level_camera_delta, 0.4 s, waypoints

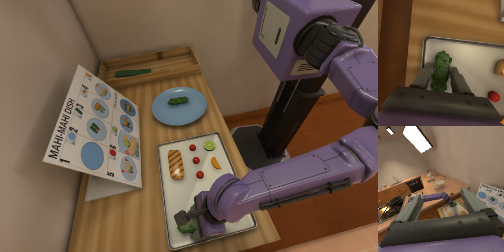R 74 39 633, -12 7 -99, -99 10 13, 94. L -22 567 107, -40 91 -6, -14 0 99, 50. Camera 593, -5 77 64, 100 7 0

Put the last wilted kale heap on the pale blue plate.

R501500500500500500500 L500502500500500501500
